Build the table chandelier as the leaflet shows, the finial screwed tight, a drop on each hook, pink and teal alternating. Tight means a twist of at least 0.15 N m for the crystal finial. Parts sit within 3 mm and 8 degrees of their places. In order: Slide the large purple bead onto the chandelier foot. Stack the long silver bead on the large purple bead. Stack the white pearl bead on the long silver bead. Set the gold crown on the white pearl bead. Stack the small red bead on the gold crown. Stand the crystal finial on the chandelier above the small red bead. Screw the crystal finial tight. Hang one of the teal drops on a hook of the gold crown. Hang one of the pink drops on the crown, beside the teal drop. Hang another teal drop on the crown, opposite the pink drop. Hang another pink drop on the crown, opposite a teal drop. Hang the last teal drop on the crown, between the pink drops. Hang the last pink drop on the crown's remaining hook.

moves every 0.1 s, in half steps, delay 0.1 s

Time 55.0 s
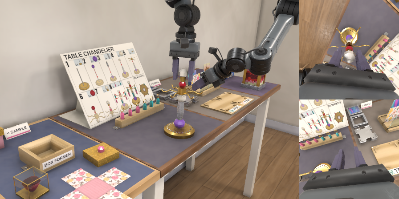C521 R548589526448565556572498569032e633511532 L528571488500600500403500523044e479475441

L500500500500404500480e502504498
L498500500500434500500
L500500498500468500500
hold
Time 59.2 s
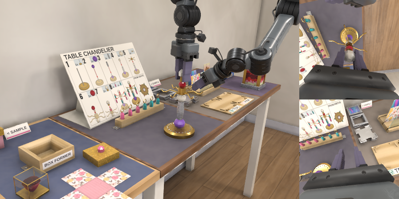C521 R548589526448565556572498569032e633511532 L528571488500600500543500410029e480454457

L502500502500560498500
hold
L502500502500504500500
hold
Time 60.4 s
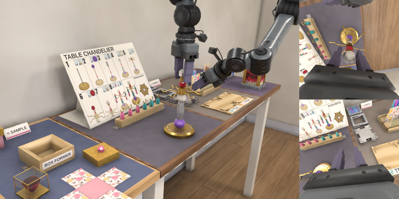C521 R548589527448565556572498569032e633511532 L528571488500600500556500417045e479460453

L500500500500398500500
L500500500500398500500
L500500500500398500500
L500502500500398500500
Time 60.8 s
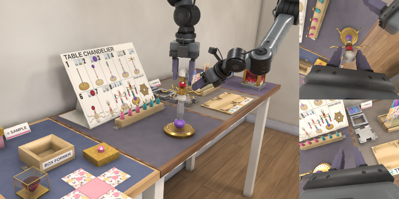C521 R548589527448565556572498569032e633511532 L529571488500600500598500480045e478467447

L500502500500398500500
L500500500500398500500
L500500500498398500500e505524487
L500500500498396500500e504506499
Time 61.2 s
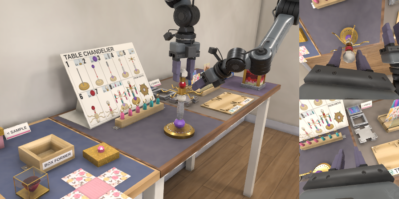C521 R548589527448565556572498569032e633511532 L528571488501600500589499546045e479475441

L500500502500398502500e502502500
L500498502500398502500e500498502
L500500500500398500500e500502500
L500500500500398500500e500500500
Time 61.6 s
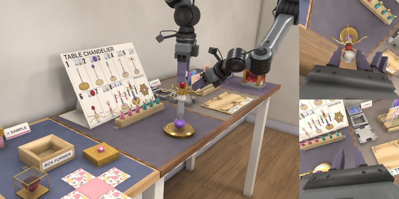C521 R548589527448565556572498569032e633511532 L528571488500600500531500595045e479476441

L500500498500396500500e502502498
L500500500500398500500e500498502
L500500500500398500500e500502500
L500500500500398500500e500500502
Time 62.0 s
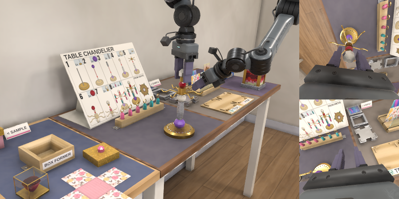C521 R548589526448565556572498569032e633511532 L528571488500600500447500585045e479476441

L500500500500398500500e502502500
L500500500500396500500e500498502
L500500500500402500479e500498502
L500500500500436500500
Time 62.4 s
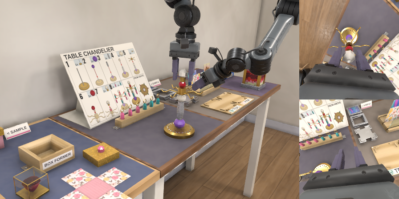C521 R548589527448565556572498569032e633511532 L528571488500600500405500533045e479476441

L500500500500470500500
L500500500500490500500
hold
hold
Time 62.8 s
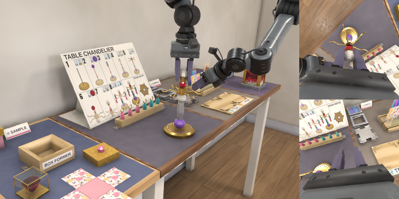C521 R548589526448565556572498569032e633511532 L528571488500600500400500502029e479477440

hold
L500500500500500500493
hold
L500500500500500500504
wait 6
L500500500500544500500e497482513
L500500500500586500500
L500500500500602500500
L500500500500604500500
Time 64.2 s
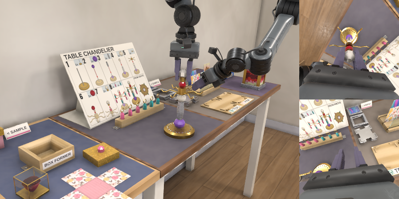C521 R548589527448565556572498569032e633511532 L529571488500600500406500533029e479473442

L500500500500604500500e497466525
L498500500500602500500
L498500500500602500500
L498500500500604500500e504464528
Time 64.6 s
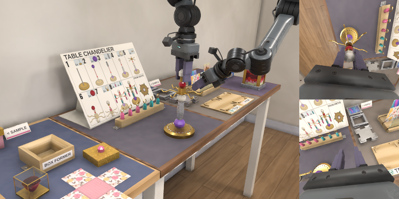C521 R548589526448565556572498569032e633511532 L529571488500600500456500590029e478467447

L498500502500604500500
L498500502500604500500
L498500502500604500500
L498500502500602500500e513462530
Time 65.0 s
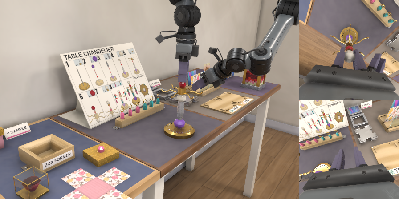C521 R548589526448565556572498569032e633511532 L529571488500600500533500594029e479459453

L498500502500602500500e508478517
L498500502500604500500e500498502
L498500502500604500500e500498502
L499500504500604500500e500502500
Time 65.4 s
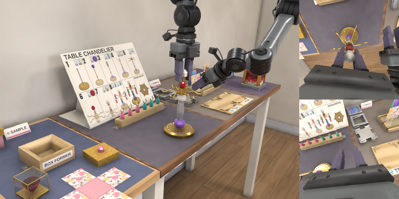C521 R548589526448565556572498569032e633511532 L529571488500600500590500544029e480455456

L499500504500604500500e500498500
L501500504502604500500e500496502
L501500504500604500500e500500500
L501500504500602498500e500504498
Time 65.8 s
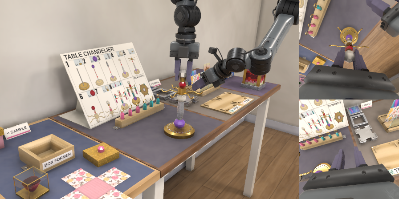C521 R548589526448565556572498569032e633511532 L528571488500600500594500467029e481454457

L501500504500602498500e500502498
L500500502500604498500e500504498
L500500502500604498500e500496502
L500500502500596498516e500500500
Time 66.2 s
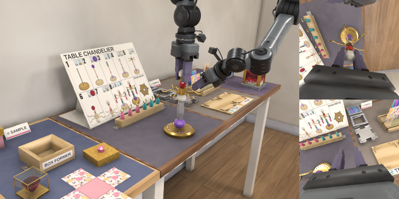C521 R548589526448565556572498569032e633511532 L528571488500600500543500410029e481455456

L500500502500560498500e499510494
L500500502500522500500
hold
hold
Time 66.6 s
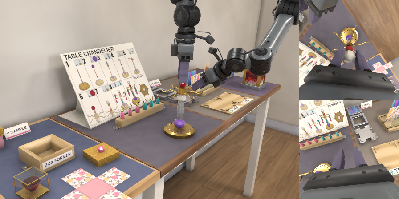C521 R548589527448565556572498569032e633511532 L528571489500600500498500400045e480455456

hold
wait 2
L502500500500456500500
L502500500500414500500
L500500498500398500500
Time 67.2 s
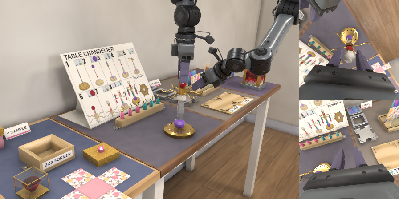C521 R548589527448565556572498569032e633511532 L529571489500600500511500401045e480456455

L498500500500398500500
L500500500500398500500
L500500500500398500500
L500500500500398500500
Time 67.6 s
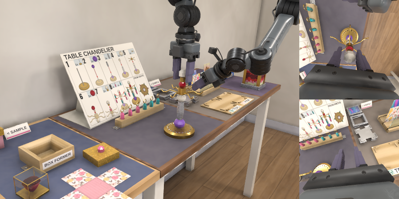C521 R548589527448565556572498569032e633511532 L528571489500600500577500437045e478464449

L500500500500398500500
L500500500500398500500
L500502500500398500500
L500502500500398500500
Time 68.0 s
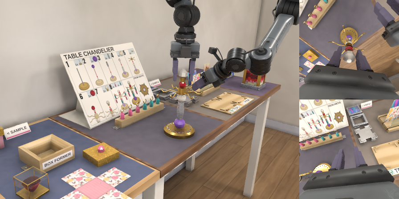C521 R548589527448565556572498569032e633511532 L528571488500600500600500509045e478472443

L502500500498398500500e508524488
L500500500498398500500e502504502
L500500502500398502500e501498504
L500500500500398502500e500498502
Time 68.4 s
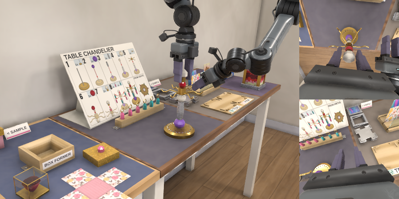C521 R548589526448565556572498569032e633511532 L528571488500600500565500576045e479476441

L500500500500398500500e500500500
L500500500500398500500e498496502
L500500500500398500500e500500500
L500498500500398500500e500500500
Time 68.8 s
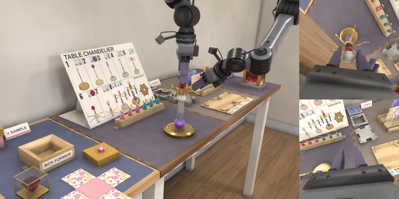C521 R548589526448565556572498569032e633511532 L528571488500600500493500600045e479476441

L500500500500396500500e502504498
L500500500500396500500e500500502
L500500500500398500500e502502500
L500500500500398500500e500500500
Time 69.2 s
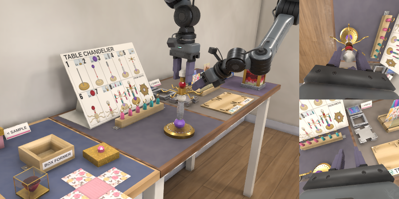C521 R548589527448565556572498569032e633511532 L528571488500600500425500566045e479476441

L500500500500404500479
L500500500500434500500e502504498
L500500500500468500500
L500500500500490500500
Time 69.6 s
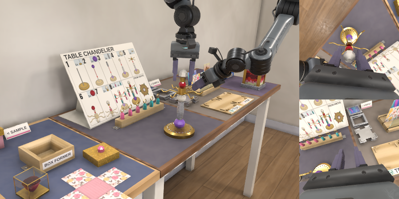C521 R548589526448565556572498569032e633511532 L528571488500600500400500506045e479477440

hold
hold
L500500500
hold
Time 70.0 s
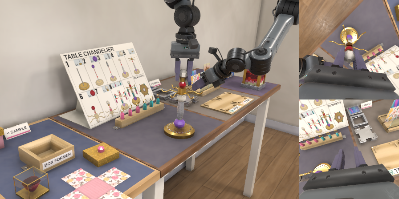C521 R548589527448565556572498569032e633511532 L528571488500600500400500501029e479477440

L500500500500500500493
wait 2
L500502500500542500504e497482513
L500502500500586500500
L500504500500600500500
L500504500500602500500
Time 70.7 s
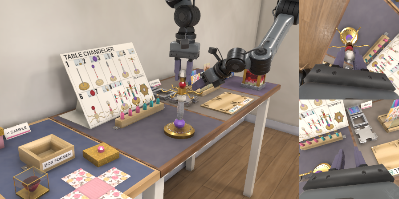C521 R548589527448565556572498569032e633511532 L529571488500600500409500541029e479474442

L500504500500602500500e500468527
L500504500500602500500
L498504500500602500500
L498504500500602500500
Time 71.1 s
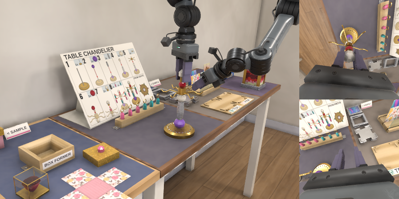C521 R548589526448565556572498569032e633511532 L529571488500600500463500593029e478467447

L498504502500602500500e506466529
L498504502500602500500
L498504502500600500500
L498504502500600500500
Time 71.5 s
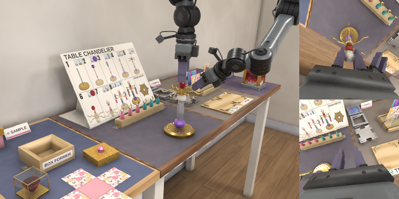C521 R548589526448565556572498569032e633511532 L529571488500600500538500592029e479460453

L498504502500602500500e507484515
L498504502500602500500e503498503
L498504502502602500500e503498503
L498504502502602500500e502502502
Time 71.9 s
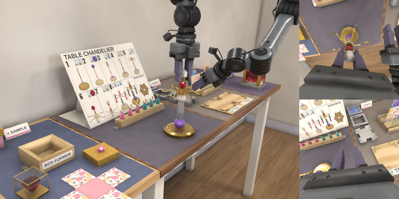C521 R548589526448565556572498569032e633511532 L529571488500600499587500549029e480456456

L498504502500602500500e502502502
L499504504500602500500e502502502
L501504504502602500500e500502500
L501504504500602498500e500502500
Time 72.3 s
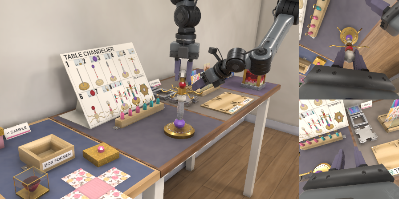C521 R548589526448565556572498569032e633511532 L528571488500600500594500465029e481455456

L500504502500602498500e500504498
L500504502500602498500e500504498
L500504502500602500500e503500503
L500504502500596500500e502504500
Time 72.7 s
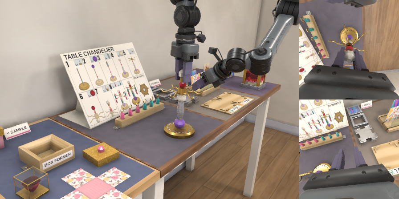C521 R548589526448565556572498569032e633511533 L528571488500600500545500411029e480455456

L500504502500564500500
L500504502500526498490
L500504500500506500490
L500504500500504500490
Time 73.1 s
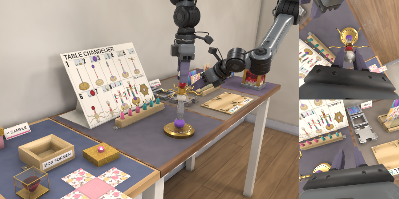C521 R548589526448565556572498569032e633511532 L528572488500600500510500401030e481455456

hold
hold
hold
hold
L500504500500502500515
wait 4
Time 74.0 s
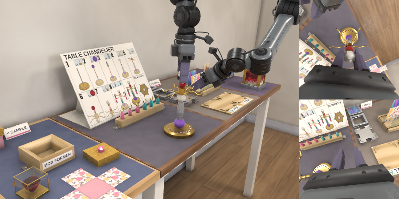C521 R548589527448565556572498569032e633511532 L528572488500600500510500400038e481455456

hold
hold
hold
L479492498
L458484493500498500500
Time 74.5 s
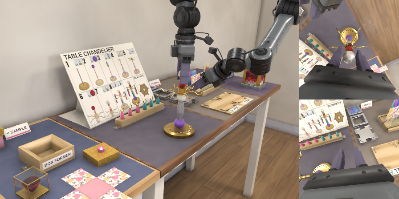C521 R548589527448565556572498569032e633511532 L528572488500600500509500400045e481455456

L445480483500490500500
L451480474500480500487
L475486458500472500500
L498492451500470500500
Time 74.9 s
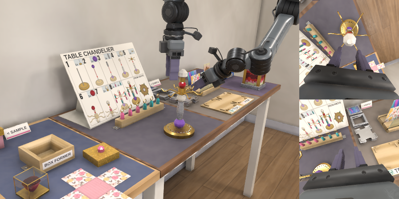C521 R547589527448565556572498569032e633511532 L517568484500600500519500402045e474451449

Re484498512 L507498468500480500500
Re467494526 L504500489
Re458492532
Re457492530
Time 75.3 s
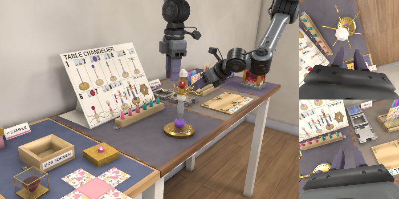C521 R548589527448565556572498569032e630511535 L518567478500600500531500405032e471451444

R500500498e455490526
Re454488524
Re454488522
R494502501498502498500e457488520 L503504493500496500500
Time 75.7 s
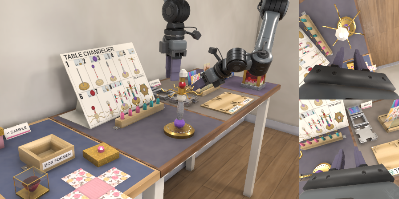C521 R548589526448565556572498569032e620508541 L518567478500600500531500405032e471451444

R478504503487512497500e471490517 L512512473500482500500
R462504504478522495500 L518522453500470500500
R454502504476526493500 L513532446500466500500e489550451
R447502503476526493500 L503538446500464500500e487560433
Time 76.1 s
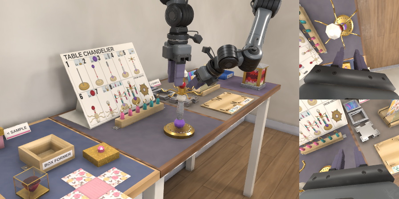C521 R543590527454571554578502562032e614506545 L520570473500600500542500409032e470455442

R447502501474524491500 L495544448500464500500e490552435
R447502501474524493500 L491544451500466500500e493542440
R447500501474524493500 L488544455500466500500e497546429
R447502499474524493500 L484546454500464500500e498544427
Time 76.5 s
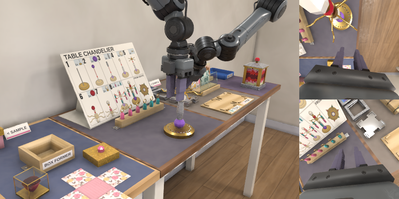C521 R530590528470583546590508543032e617509541 L520580460500600500567500426032e468466428

R447502501476524493500 L482544455500464500500
R447502501476524493500 L484540463500468500500
R445500500476526493500 L485534470500476500500
R446500497476526493500 L489524478500472500500
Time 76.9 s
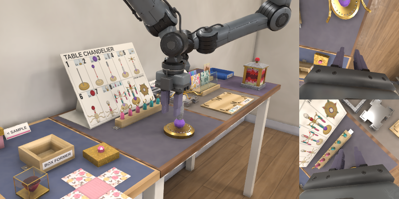C521 R518591528483593534597509523032e615515525 L516589451500600499584499445032e468474415

R444500496476524495500 L494512489500442502500
R445502494476524493500 L500504498500410502500
R447504493476526493500 L502500500500398500500
R445508494476526495500 L498498500500396500500
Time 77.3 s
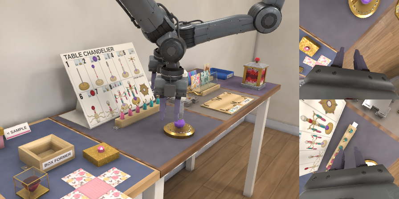C521 R507591526493598518600506503032e600517512 L515592449500600499600500493032e469478407

R452518494476526493500 L500500500500394500500
R461526492478522495500 L500500500500396502500
R476530493485514497500 L500500500500396502500e516520472
R489528498494518499500e469484509 L502500502500396500500
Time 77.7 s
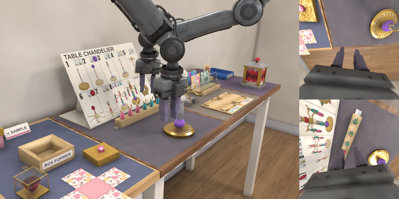C521 R497595525499600503599501486032e582512505 L515592449500600500581500559032e473484399

R496516501498548500500e488494511 L500500502500394500500
R500504502500578500500e499500504 L500502500500396500500
R500500500500590500500e500500502 L500502498500396500500
R500500500500592500500e500500502 L500500500500396500500
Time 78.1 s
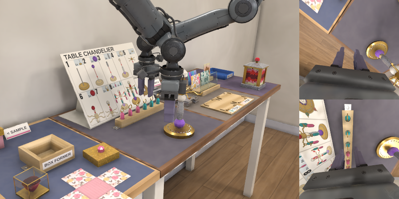C521 R496599525500600500584500445032e578510506 L515592449500600500505500600032e477488393

R500500502500592500500e500500500 L500500502500394500500
R500500500500592500500e500500500 L500500500500394500500
R500500500500590500500e500500500 L500500500498396502500
R500500500500590500500e500500500 L500500500498410500500
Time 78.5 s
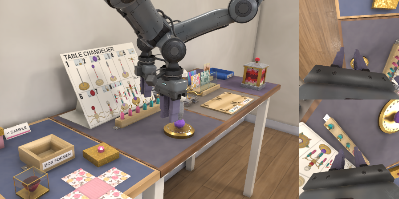C521 R496599525500600500529500404032e578509506 L515592449500600500432500573032e482492387

R500500500500592500500e500500500 L502500502500448500500
R500500500500592500500e500502500
R500498500500592500500e500500502 L500500500
R500500500500580500500e500500502
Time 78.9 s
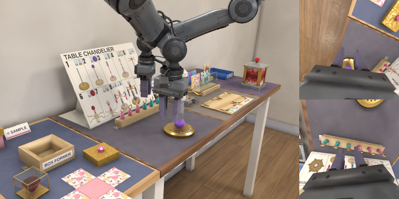C521 R496599525500600500461500408032e578510506 L515592449500600500412500547032e485495385

R500500500500546500500
hold
hold
hold
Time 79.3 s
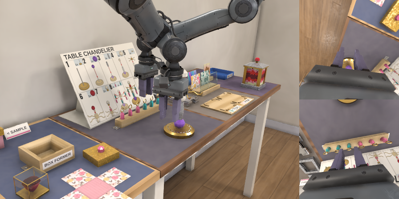C521 R496599525500600500437500423032e578510506 L515592449500600500412500548032e485495385

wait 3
R500518500
R500536500
R500538500
R500530500500500500481
